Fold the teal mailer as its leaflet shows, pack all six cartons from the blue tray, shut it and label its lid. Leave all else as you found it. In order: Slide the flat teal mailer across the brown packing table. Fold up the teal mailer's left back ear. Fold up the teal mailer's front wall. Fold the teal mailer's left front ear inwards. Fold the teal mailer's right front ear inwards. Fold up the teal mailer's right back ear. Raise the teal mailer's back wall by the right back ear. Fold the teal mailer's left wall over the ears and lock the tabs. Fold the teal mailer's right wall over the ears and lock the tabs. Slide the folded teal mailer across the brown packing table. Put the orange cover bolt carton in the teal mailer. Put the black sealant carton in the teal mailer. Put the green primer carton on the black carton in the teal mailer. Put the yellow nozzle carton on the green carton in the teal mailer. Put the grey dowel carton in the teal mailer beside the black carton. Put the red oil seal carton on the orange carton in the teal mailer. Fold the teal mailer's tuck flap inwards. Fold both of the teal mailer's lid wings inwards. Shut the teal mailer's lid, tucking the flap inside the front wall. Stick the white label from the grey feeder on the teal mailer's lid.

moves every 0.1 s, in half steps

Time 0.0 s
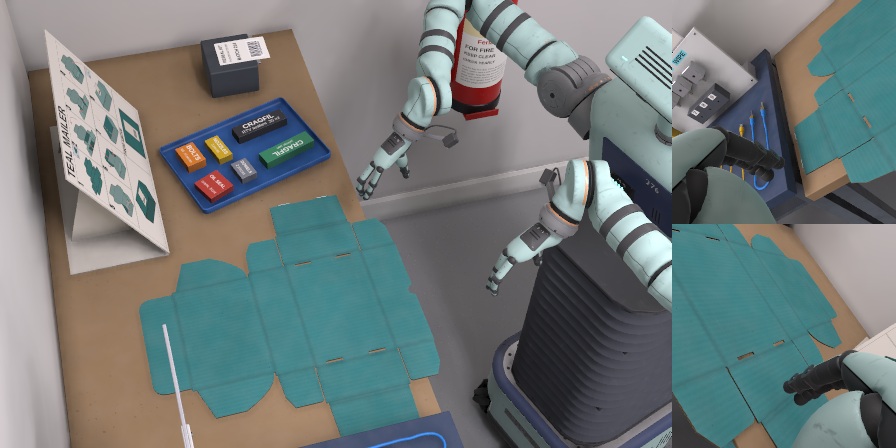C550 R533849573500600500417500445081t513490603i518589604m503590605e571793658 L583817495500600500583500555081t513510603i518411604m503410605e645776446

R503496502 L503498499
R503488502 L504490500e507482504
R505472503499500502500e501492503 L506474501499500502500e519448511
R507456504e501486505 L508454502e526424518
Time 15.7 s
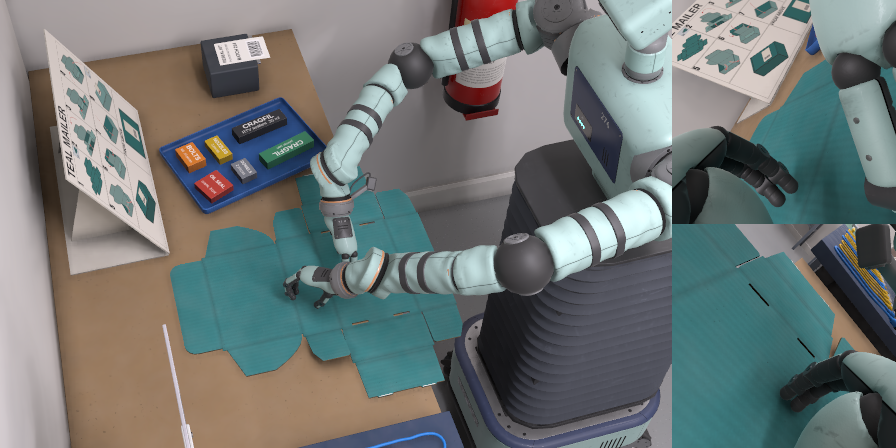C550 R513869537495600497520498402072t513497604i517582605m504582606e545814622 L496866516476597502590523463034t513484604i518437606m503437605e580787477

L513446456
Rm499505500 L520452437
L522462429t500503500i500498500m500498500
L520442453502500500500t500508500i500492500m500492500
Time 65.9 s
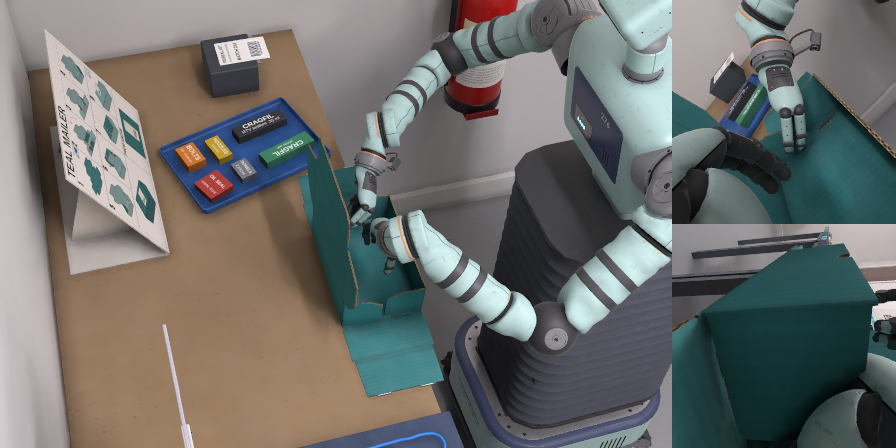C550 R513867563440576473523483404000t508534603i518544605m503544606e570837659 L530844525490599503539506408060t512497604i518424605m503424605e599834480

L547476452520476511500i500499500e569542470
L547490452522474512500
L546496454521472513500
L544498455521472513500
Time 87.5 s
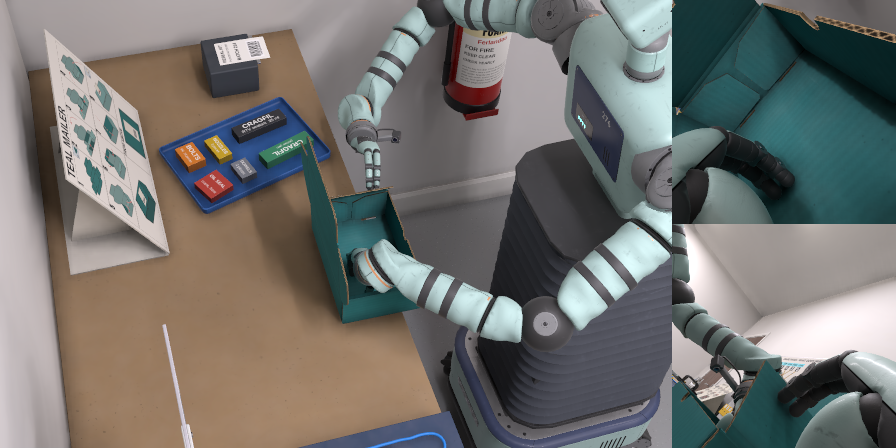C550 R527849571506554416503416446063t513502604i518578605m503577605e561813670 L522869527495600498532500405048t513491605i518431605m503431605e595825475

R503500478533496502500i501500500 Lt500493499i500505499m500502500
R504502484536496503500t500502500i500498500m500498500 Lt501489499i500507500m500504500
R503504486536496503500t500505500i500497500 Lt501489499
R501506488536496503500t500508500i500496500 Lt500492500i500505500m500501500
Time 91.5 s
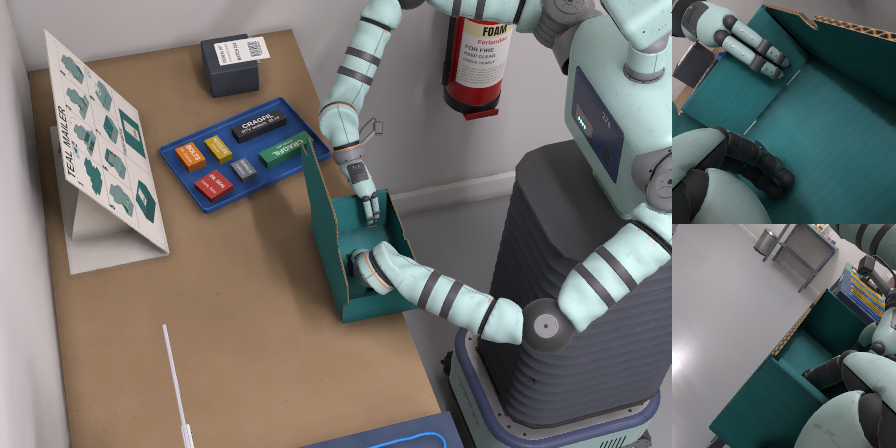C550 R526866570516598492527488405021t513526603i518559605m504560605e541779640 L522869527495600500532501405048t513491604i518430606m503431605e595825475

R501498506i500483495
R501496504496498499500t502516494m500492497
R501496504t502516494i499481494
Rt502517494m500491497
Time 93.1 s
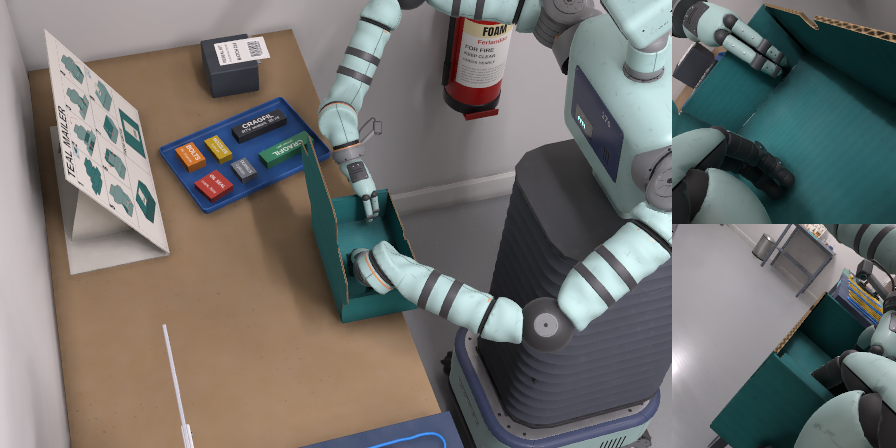C550 R526866570517598490528486405016t513525603i517553604m504554603e541780641 L522869527494600500532501405048t512491604i518431606m503431605e595825475

R501504494508500502500t500498499i500504500
R502504492517500504500t500498499i500502500
R502504492523500506500t500499500
R502504492521500505500
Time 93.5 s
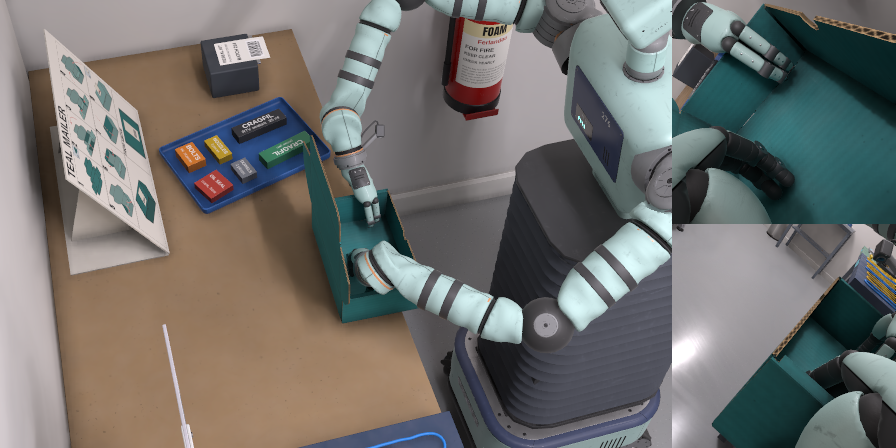C550 R526868570514599503528499404021t513522603i517555604m504556603e540776635 L522869527494600500532501405048t512491604i518430606m503431605e595825475

R501502496514500503500
Rt500502500
R500498498
Rt500498501i501502501m500501502
Rt500497501i501499501m500499502
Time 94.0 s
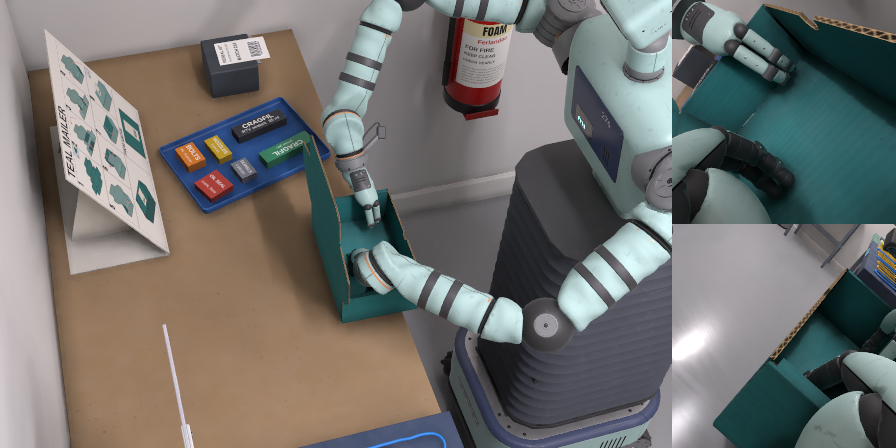C550 R526868570513599507528503404023t513521604i517556604m504557604e540774632 L522869527494600500532501405048t512491604i518430606m503431605e595825475

Ri501499501
Ri500497501m500496501
Ri500497500m500496500
Ri500495500m500495500
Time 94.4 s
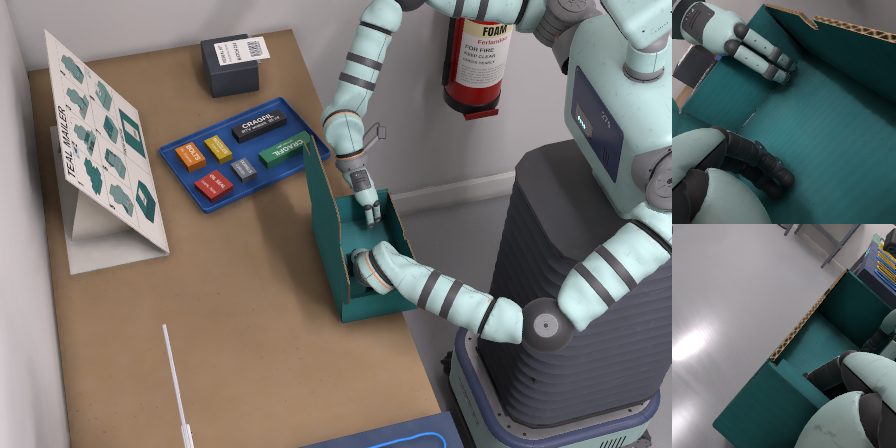C550 R526868570513599507528503404021t513519604i518553605m504553605e540774632 L522869527494600500532501405048t512491604i518430606m503431605e595825475

Ri500495500m500495500
Ri500496500m500495500
Ri500495500m500495500
Ri500495500m500495500
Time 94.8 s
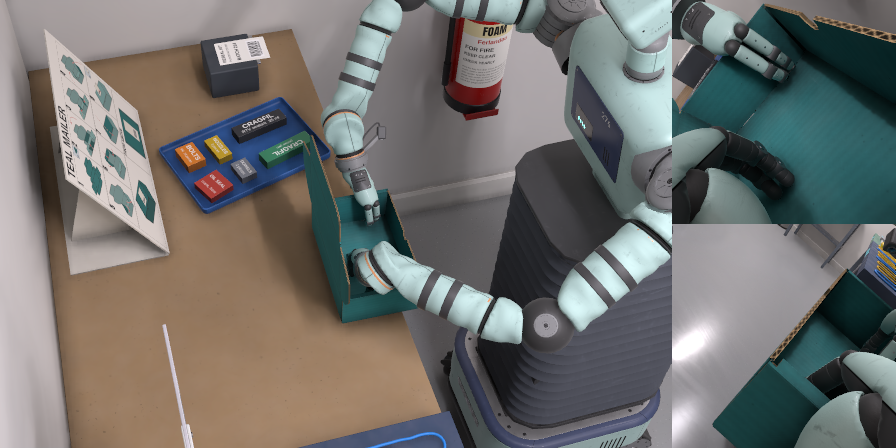C550 R526868570513599507528503404016t513519604i518547605m504547605e540774632 L522869527494600500532501405048t512491604i518430606m503431605e595825475

Ri500495500m500495500
Rt500502500m500499500
Rt501511498i499495497m500498498
Rt500503500i500497500m500498500
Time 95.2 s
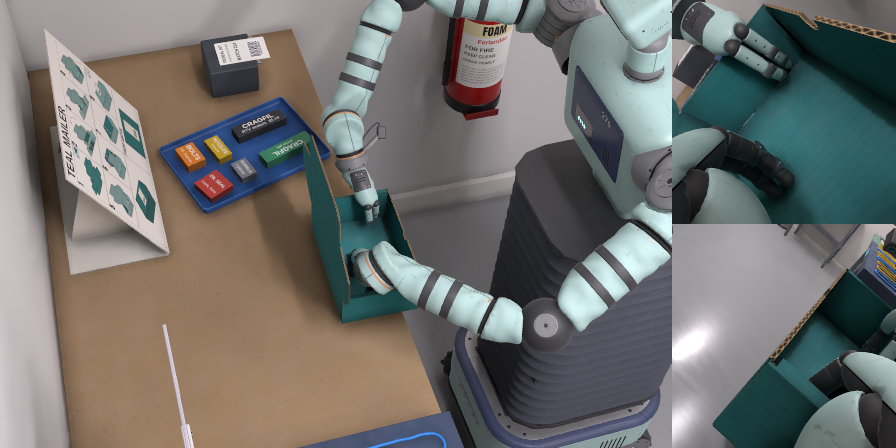C550 R526868570513599507528503404008t513522604i517542604m504543604e540774632 L522869527494600500532501405048t512491604i518430606m503431605e595825475

Rt500503500m499500500
Rt501513497i499492497m500497499
Rt502525492i498485492m500493496
Rt503530487i498482489m501491495
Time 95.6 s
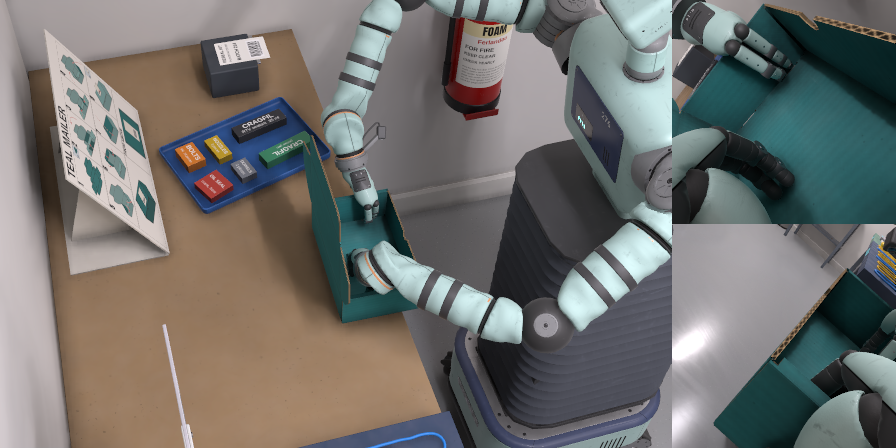C550 R526868570513599507528503404004t513524604i518541605m504541604e540774632 L522869527494600500532501405048t512491604i518430606m503431605e595825475

R500498498498500500500m501493496
R500496500490500498500t503530487i497481490m500492496
R500494502483500496500
R499494504479500493500m499491495
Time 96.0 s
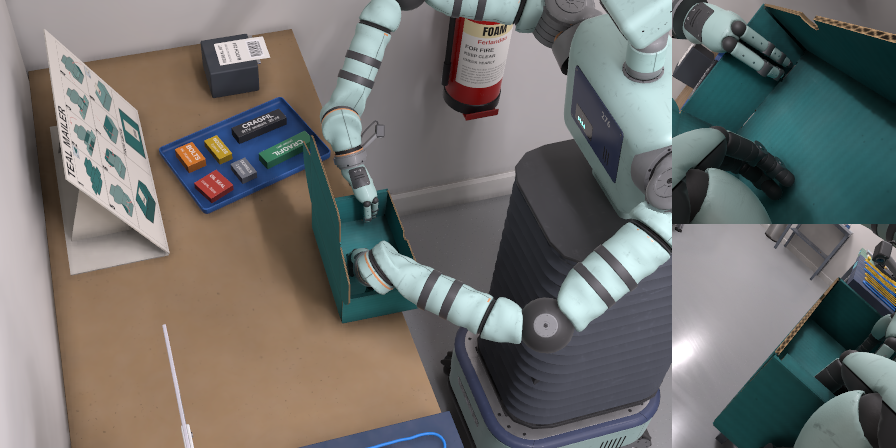C550 R526868570515599498528494404003t513525604i518541605m503541605e540777636 L522869527495600500532501405048t512491604i518431606m503431605e595825475

R499492506477500492500 L503518497
R499492506477500494500
R499490506479500495500
R499488506479500495500t503528488i497479488m498490494
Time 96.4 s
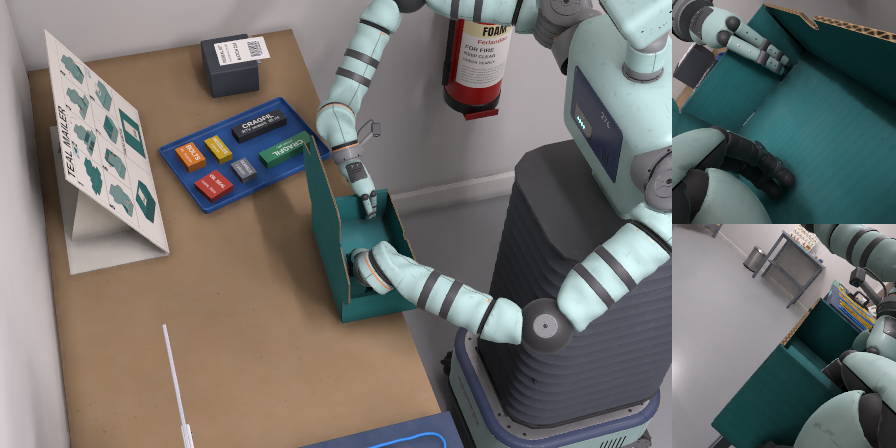C550 R526867570519596482527477407003t513526604i518542605m506542605e542784644 L522869527494600500532502405048t513491604i518430606m503431605e595825475

R499488506479500493500
R499490504484500496500
hold
hold
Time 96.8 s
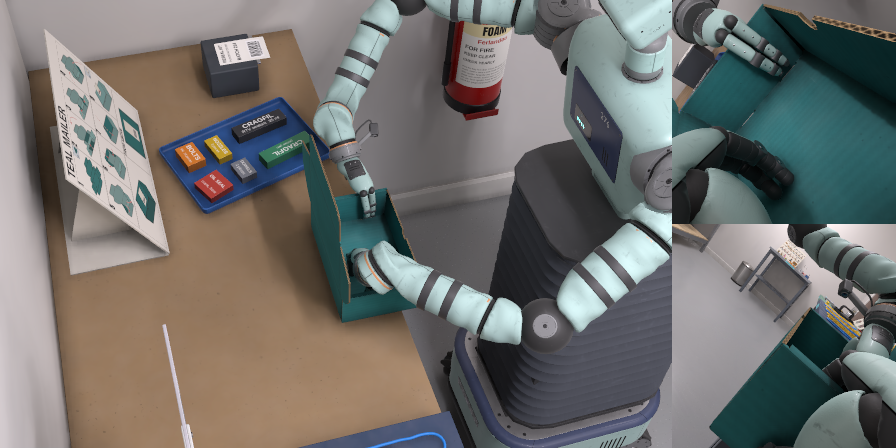C550 R526867571521595476527470408004t513525604i518542605m504541605e543788647 L522869527495600500532501405047t513490604i518429606m503431605e595825475

R502488500
hold
hold
R502490500503498486500t503526489i498482491m500492495
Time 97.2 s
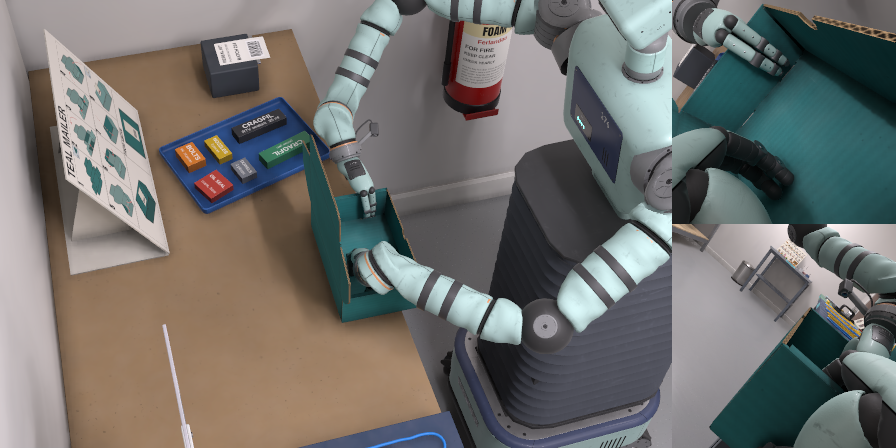C550 R526867571522595477527471408004t513525604i518542605m504541605e543788647 L522869527494600500532502405047t513490604i518429606m503431605e595825475

R500492502512494476500t502521492i498485493m500493496
R498492501514494475500t502518494i499487494m500494496
R500494500514494475500t503515496i499488495m500495497
R500496502517494473500t503512496i499489495
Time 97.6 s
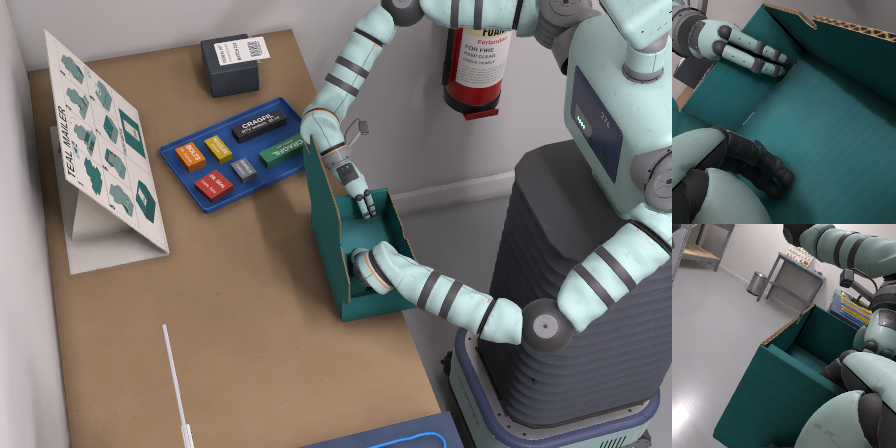C550 R526867571540591489526477406005t512526604i519543606m503542605e541788638 L522869527494600500532502405047t513489604i518429606m503431605e595825475

R500498502516494475500t503511497i500489496
R500502502513496482500t503510498i498490496m501495498
R500510502506498491500t503509498
R501516504m501496498
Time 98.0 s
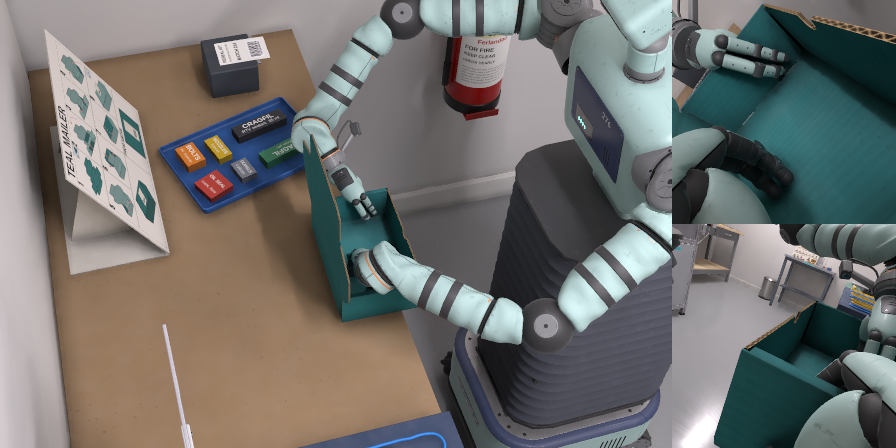C550 R526867571548588496527481406005t512524605i518542606m503541605e540790631 L522869527494600499532501405046t512489604i518428606m503431605e595825475

R501518506t503510497m501497498
R501518506t501510497i499492497
R501518506
hold
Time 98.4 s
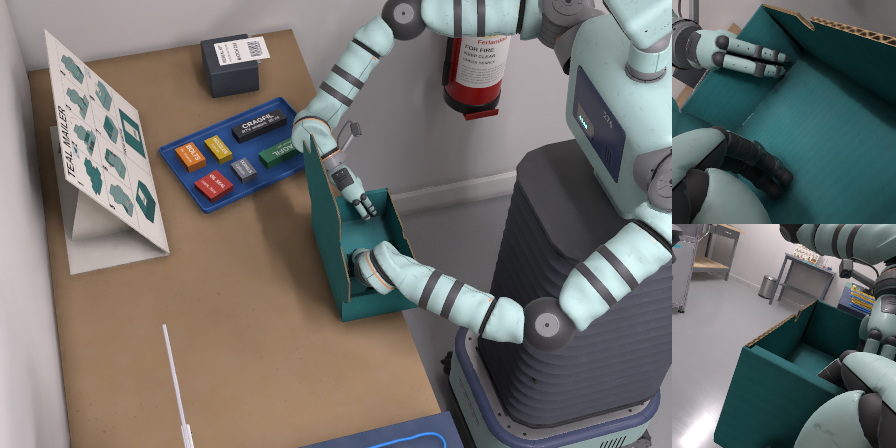C550 R526867571547588496527481406005t513524604i519542606m504542605e540791631 L522869527494600499532501405046t512488604i517428606m503431605e595825476

hold
hold
R502510507t502515496i498489496m500496498 L500514498
R502504507t502521493i497485493m500494497 L500510500
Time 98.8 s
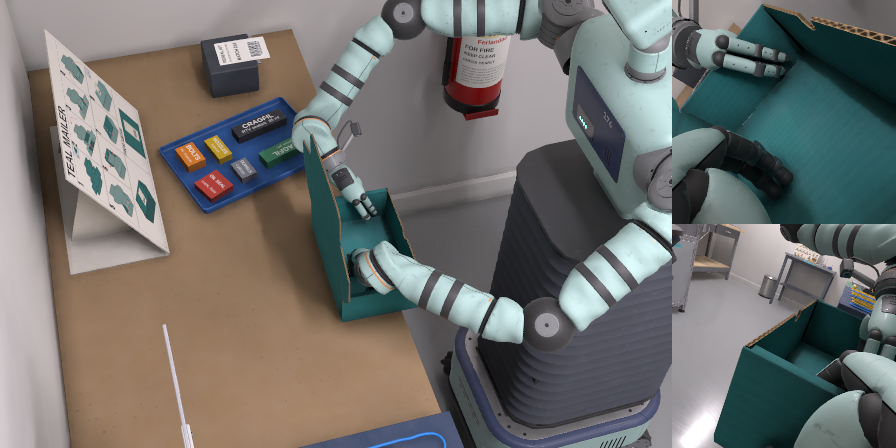C550 R526867571547588496527481406004t513525604i520542606m504542605e540791631 L522869527494600499532501405046t512489604i518428606m503431605e595825476

R501498506 L500506502
R502492507501500494500 L501502502
R502492507m501493496
L504502499
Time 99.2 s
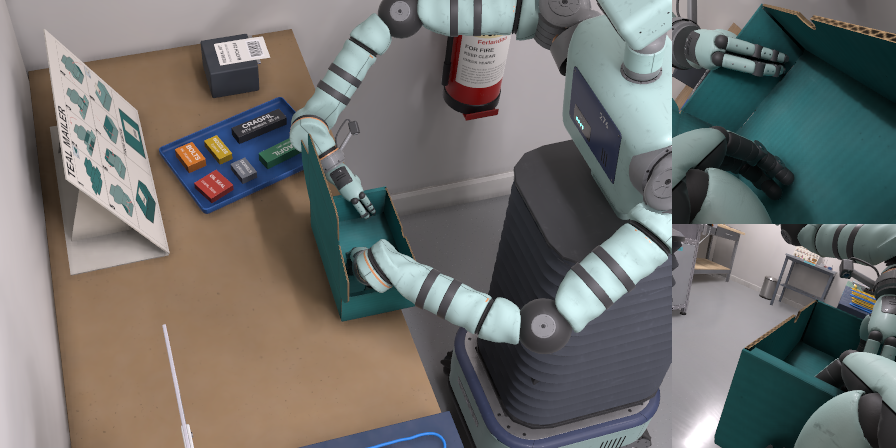C550 R525867572549587497527482405004t512525604i518542606m504542605e540789632 L521869528495600499532501405047t513490604i518429606m503431605e595825475

hold
hold
B501500500
B507499501
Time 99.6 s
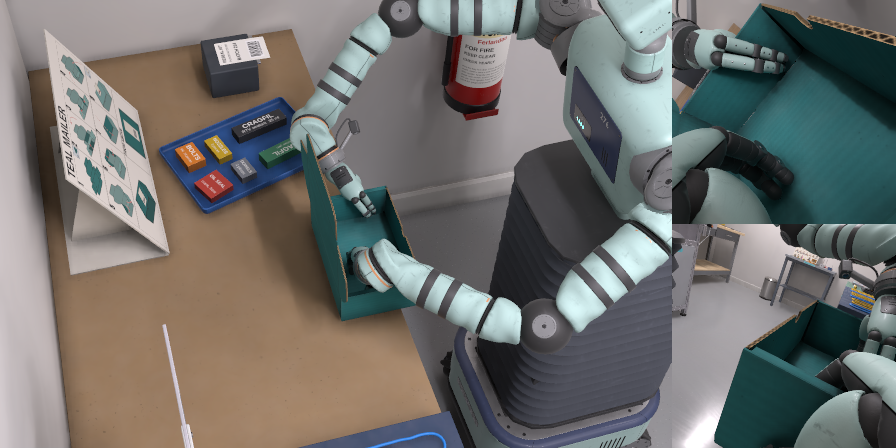C550 R526866572549587497527481405004t512525604i518542606m505542605e539789632 L522869528495600499532501405047t513489604i518428606m503431605e595825475

B519497502
B532496502
R492502500 B542494503
B548493503
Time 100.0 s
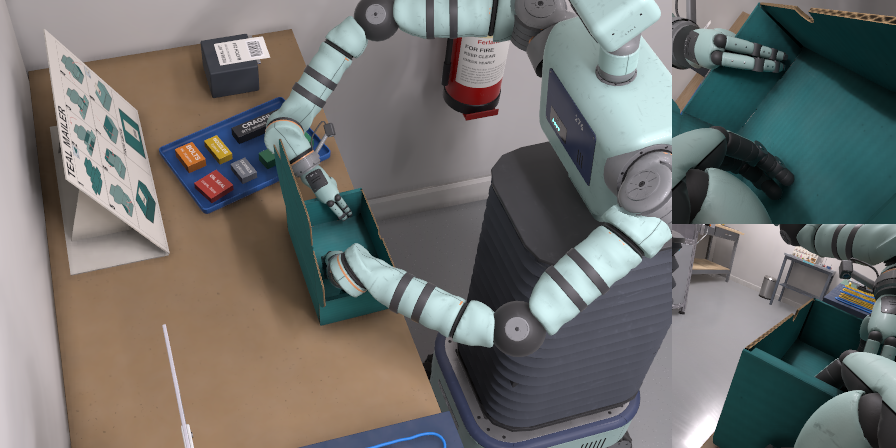C550 R511866569549587498528482406004t512525604i518542605m505542605e526790628 L507869524495600499533501406047t513490604i518430606m503431605e583825473

B550493503
Rt504521492 B547494503
B541495503
B530496503
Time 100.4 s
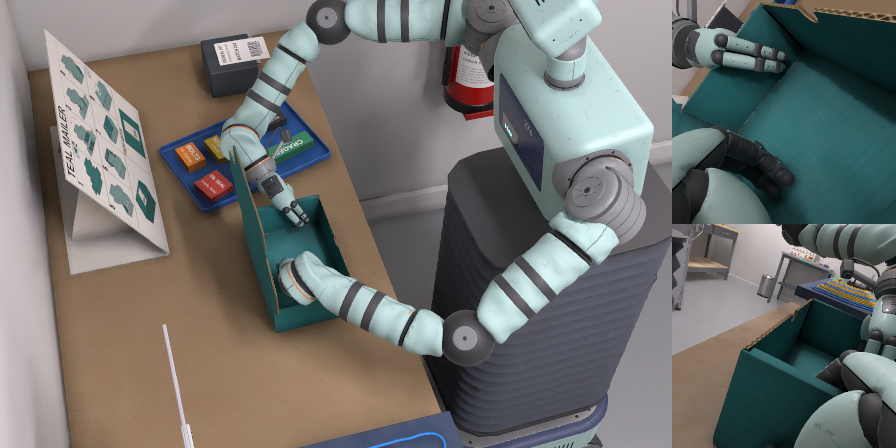C550 R491866564549587498529482406004t512525604i518542605m505541605e506789625 L487869520495600500534501406048t512490604i518430606m503431605e564825469

B517497502
hold
hold
hold
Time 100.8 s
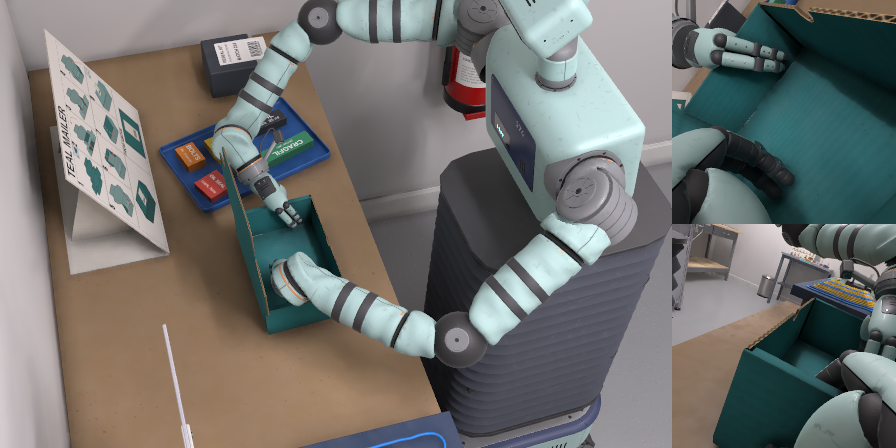C550 R489866564549587498529482406004t512525604i518542605m505541605e501789624 L486868520494600499534501406048t512491604i517429606m503431605e560825468

hold
L499506498t501499500
Li500502499
hold
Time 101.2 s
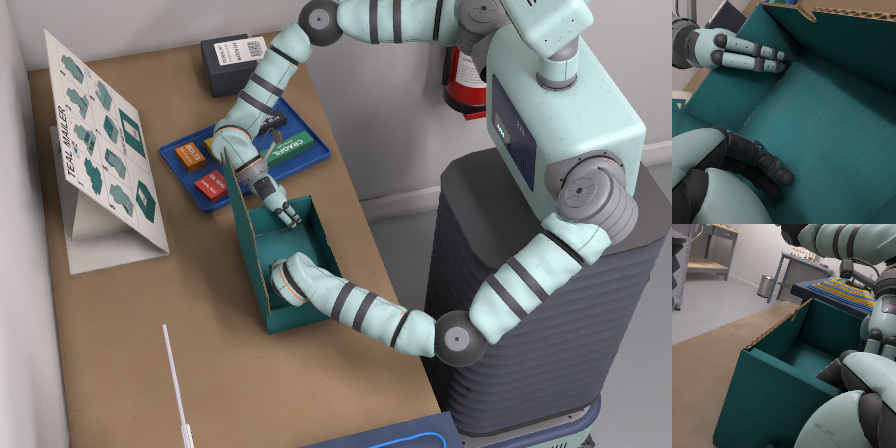C550 R488866564549587498529482406004t512525604i518542605m505541605e501789624 L485869520495600499534501406048t513491604i518430605m503431605e560825468

R502496499i498487494m499493496 Li500502500
hold
hold
R502498501500500500500t502512497i498493497m499496498 L511464507500498500500
R503496503500498500500t500501500i499499500m501500500 L521428514498496499500
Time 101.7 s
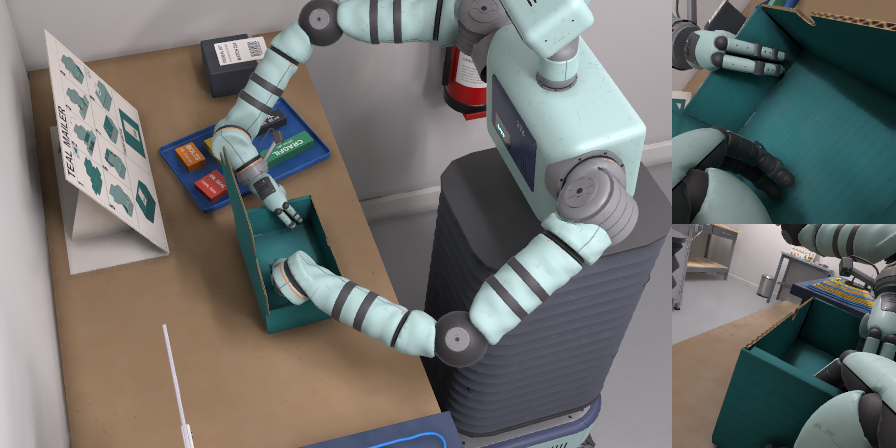C550 R488866564549587498529482406004t513525604i520542605m505541605e501789624 L486866520495600499535501406046t513490604i518431605m503431605e560824467

Rt499499500i499501500m500501500 L528412512498496499500t499500500
R503498503501498498500t500499500i499501500m501502500 L534412503500496500500t500501500i500499500m500499500
R503498503501498498500t500499500i500502500m500502500 L540414488501490498500t500502500i500498500m500498500
R503496503500498500500t500501500i499500500m501500500 L547426473501482498500
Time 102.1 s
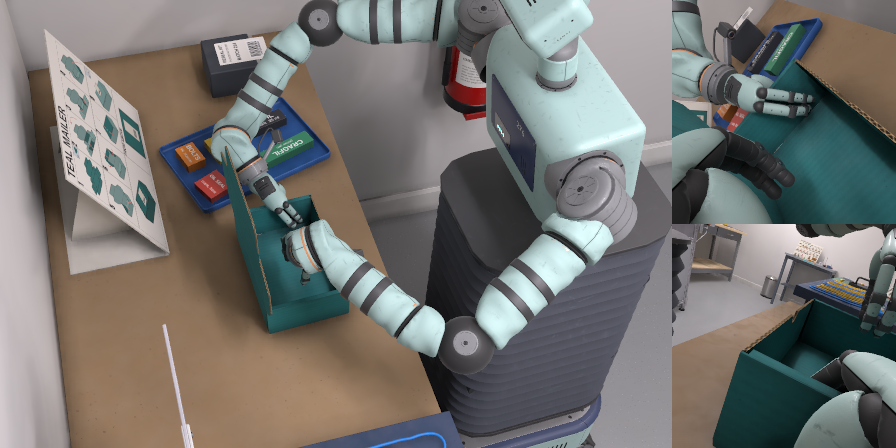C550 R489866564549587499530482406009t512522605i519544606m505543605e501789623 L493848520495600497540500408047t513490604i518431606m503430605e561816459

R502484501500500508500t500496499i500508500m501506500 L543452462502474499500
R500470500502502517500t501490499i499516500m500514500 L538476458502468499500
R500458500504504524500t501486500i499518500m499519500 L536490460502464499500
R500448500504506530500t500490500i499515499m498513500 L534494459502464499500
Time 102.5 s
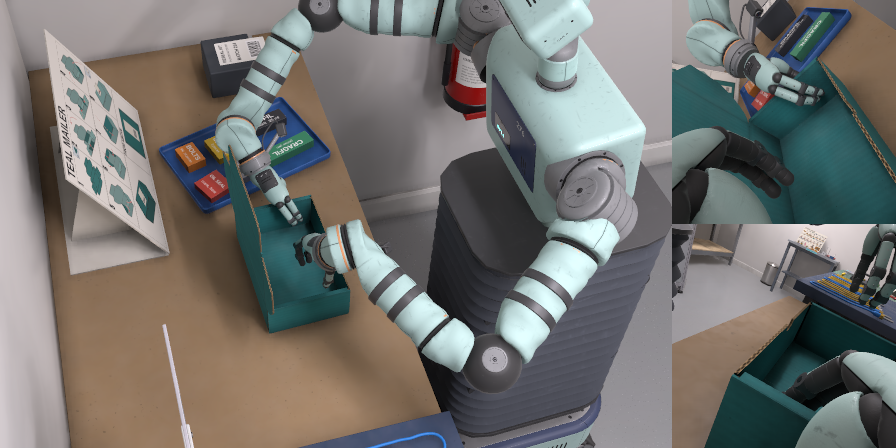C550 R488861564539592500531487406030t513514604i518557606m506556605e501781628 L501841512495600498560501420049t513491604i518430606m503429605e571812448

R499444498504506532500t500497500m498510500 L534496459502466499500
R499446498504506532500t500502500 L534496459501464498500
R499446498504506532500t500503500 L532496459501464498500
R499448498502504530500 L531496461501464498500
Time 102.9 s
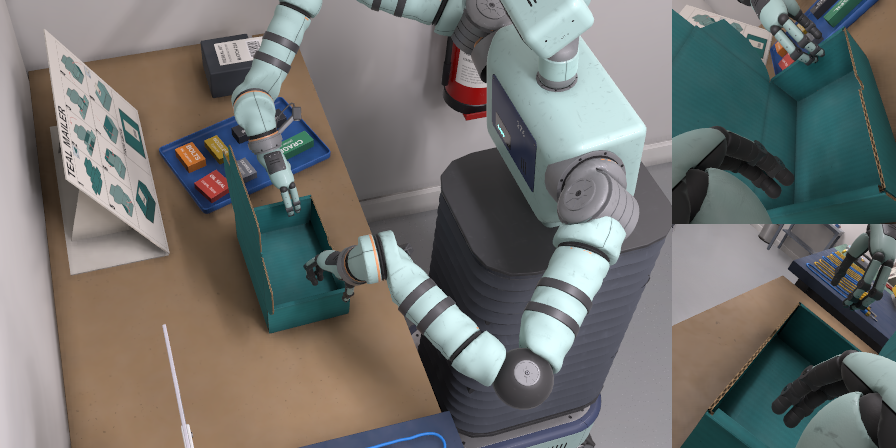C550 R486850564515599502528497404041t513512604i518565605m504566605e505765634 L508841503497600498579501439050t513491604i518430606m503429605e581810441

R500468500501502519500 L533496461502464499500
R500488500 L531496461502466499500
L531496461501466498500
L532496459501464498500e539490486
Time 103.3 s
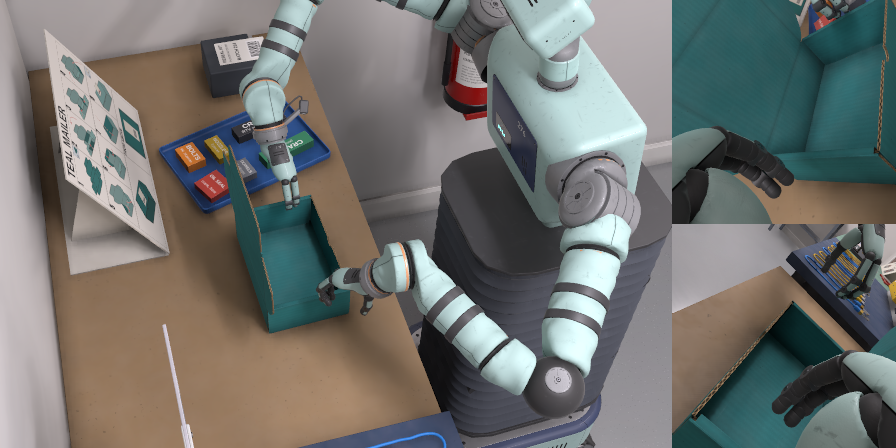C550 R486846564506600502527500404041t513512604i518565605m504566605e506760634 L515840494498600499593501463050t513491604i518430606m503429605e591807436

L532496459501464498500
L531494461501464498500
L533494461501464498500
L531496461501464498500
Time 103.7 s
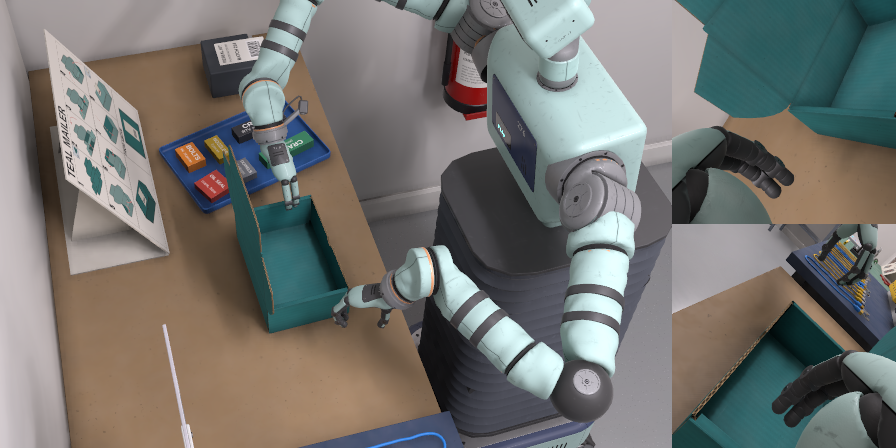C550 R486846564507600502527500404040t513512604i518565605m504566605e506760634 L522840485499600500600501490050t513491604i518430606m503429605e600803432

L532496459501464498500
L531496463500468500500
L518496478500480500500
hold
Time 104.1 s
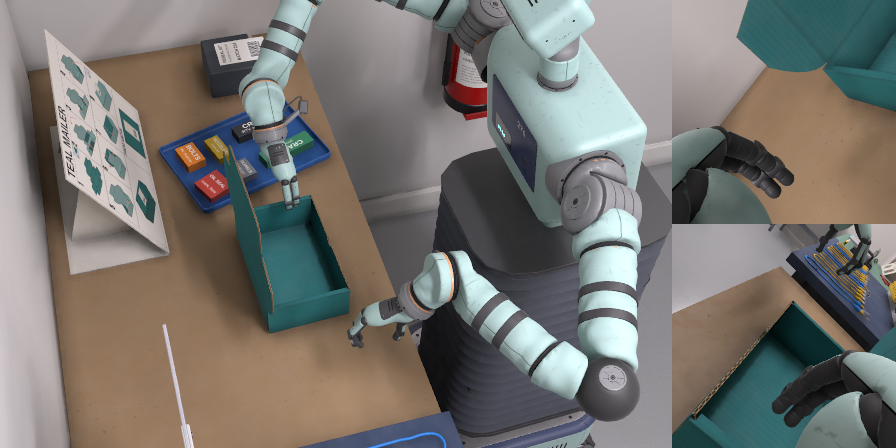C550 R486846564507600502527500404040t513512604i518565605m504566605e506760634 L527840477499600500599501513050t513491604i518430606m503429605e607798431

L502498501
hold
hold
hold
R503498503 L501496502
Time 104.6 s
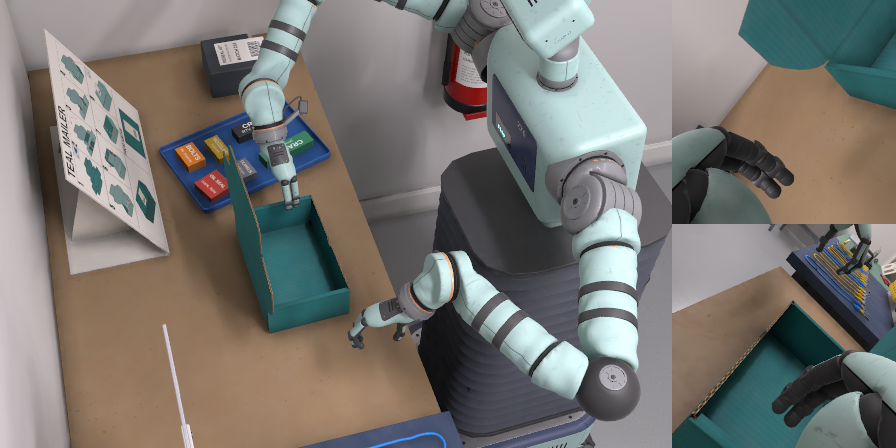C550 R486846564507600502527500404040t513512604i518565605m504566605e506760634 L527840477500600500599500513050t513491604i518430606m503429605e607798431

L501498504
hold
R501496502
L502496501
hold
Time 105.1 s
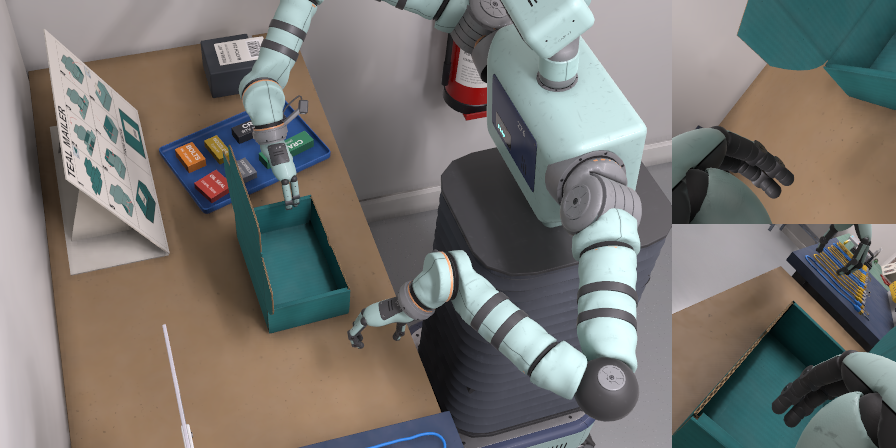C550 R486846564507600502527500404040t513512604i518565605m504566605e506760635 L527840477500600500599500513050t513491604i518430606m503429605e607799431

E492505
E470520
E446536
E432545
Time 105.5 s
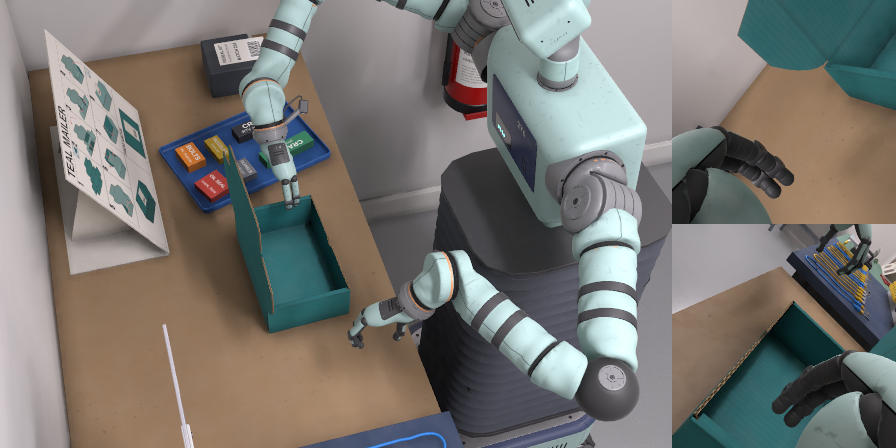C550 R486846564507600502527500404040t513512604i518565605m504566605e506760635 L527840477500600500599500513050t513491604i518430606m503429605e607799431

E441539
hold
hold
hold
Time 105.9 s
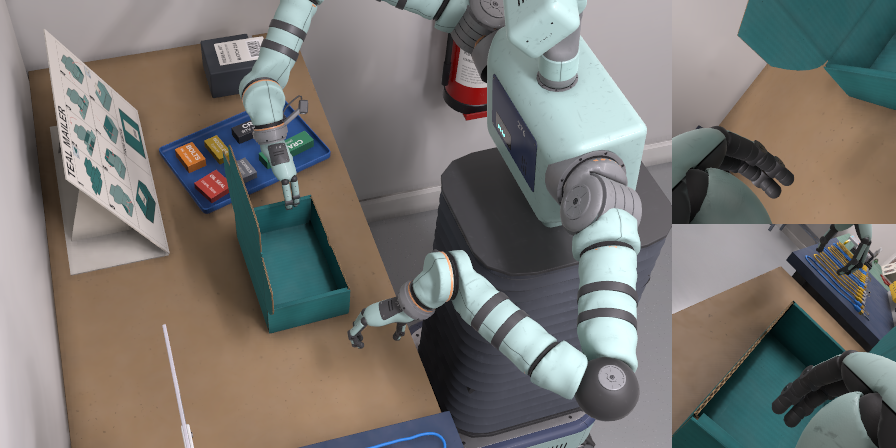C550 R486846564507600502527500404040t513512604i518565605m504566605e506760635 L527840477500600500599500513050t513491604i518430606m503429605e607799431

hold
hold
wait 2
R496494542500516500500t500495500i500505500m500505500
R490490583500530502500i500506500m500506500
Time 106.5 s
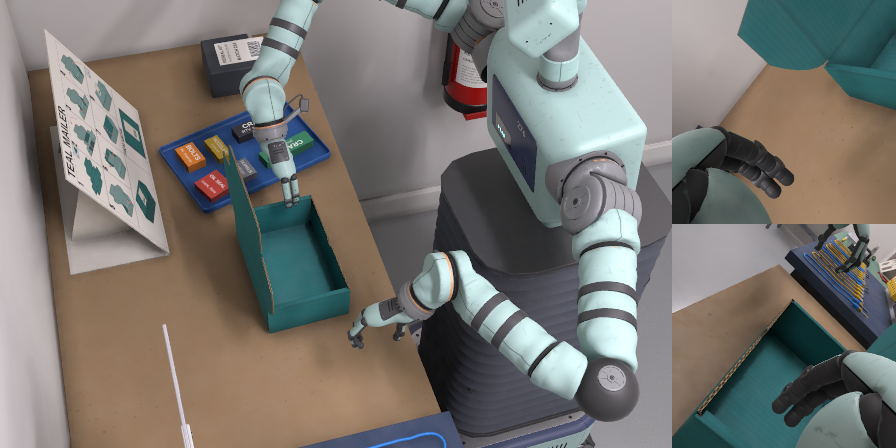C550 R485846567507600502523500403042t513512604i518567605m504567605e507759638 L527840477500600500599500513050t513491604i518430606m503429605e607799431

R489486599500534502500t500495500
R487486599502534502500
R486488597502534502500e543496574
R486490595500534502500e548510578
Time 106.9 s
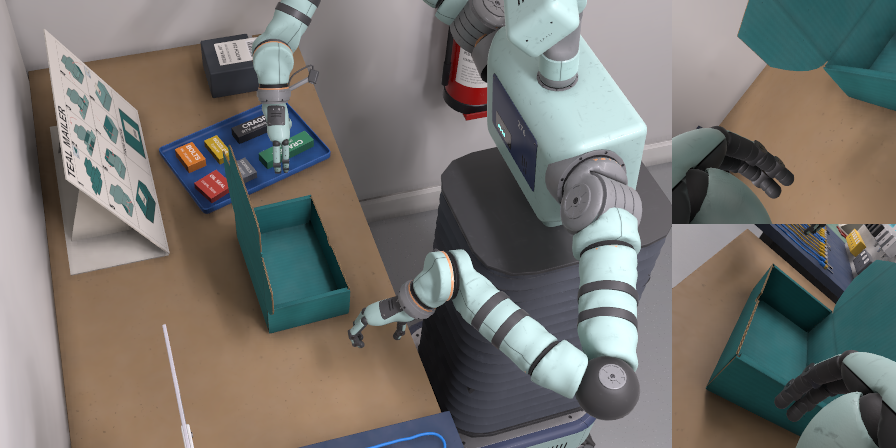C550 R482844589505600501497501400052t513507604i518571605m504572605e517756656 L527840477500600500599500513050t513491604i518430606m503429605e607799431

R486490595502534500500e554516578
R488488595502534500500e555522572
R486486595502532502500e559518565
R488488591502530502500
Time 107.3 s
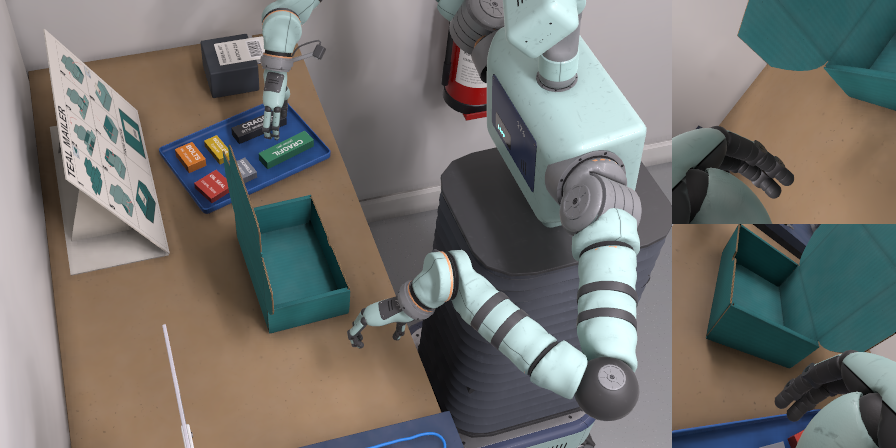C550 R478842610504600500471501404052t513507604i518571605m504572605e530760672 L527840477500600500599500513050t513491604i518430606m503429605e607799431

R494492554502520502500
R499496516
hold
hold
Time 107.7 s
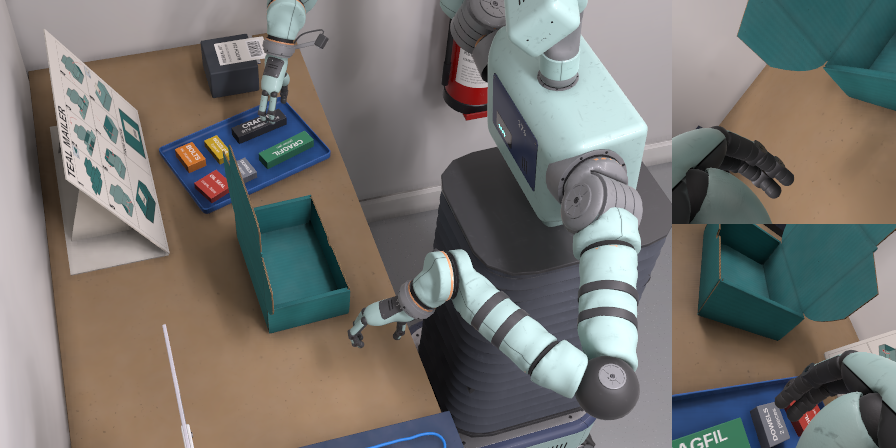C550 R477841617504600500463501407052t513507604i518571605m504572605e534761676 L527840477500600500599500513050t513491604i518430606m503429605e607799431

hold
hold
R502494498498500500500
R491492488496500504500
